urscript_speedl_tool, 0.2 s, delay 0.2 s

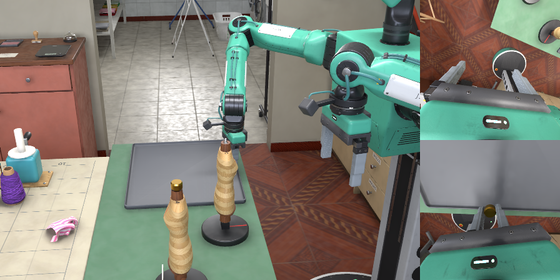R 73 831 1541, -1 100 0, -29 0 96, 26. L 256 486 880, 0 100 0, -26 0 97, 110. Base. Camera 1714, 0 44 90, 100 1 0

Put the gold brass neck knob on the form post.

speedl(in_tool([0.074, -0.118, -0.150, 0.02, 0.03, -0.92]), a=5) # right
rq_move(234) # right
speedl(in_tool([0.002, -0.001, 0.001, 0.00, 0.00, 0.00]), a=5) # left
rq_move(0) # left
set_base([0.000, 0.000, 0.00])
